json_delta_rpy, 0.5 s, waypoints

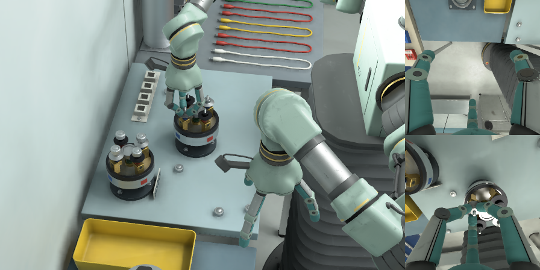R 518 -55 146, 0 0 -100, -76 -65 0, 12, tips 0 -10 146, 14 9 146, -13 8 146. L 329 412 329, 0 0 -100, 45 -89 0, 142, tips 0 82 147, 71 -41 147, -71 -41 147. Base. Camera 429 1178 1266, 2 -71 -70, -100 -5 2

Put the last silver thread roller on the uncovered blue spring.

{"right": {"position": {"x": 1.3, "y": 15.5, "z": 42.4}, "rotation": {"roll": 0.0, "pitch": 0.1, "yaw": 28.1}, "grip": 0.20, "thumb": {"thumb_x": 0.0, "thumb_y": -12.2, "thumb_z": 0.1}, "index": {"index_x": 8.2, "index_y": 4.7, "index_z": 0.2}, "middle": {"middle_x": -8.4, "middle_y": 5.0, "middle_z": 0.3}}, "left": {"position": {"x": 0.0, "y": -0.3, "z": -0.1}}, "base": {"forward": 0.0, "left": 0.7, "turn_left": 0.0}}
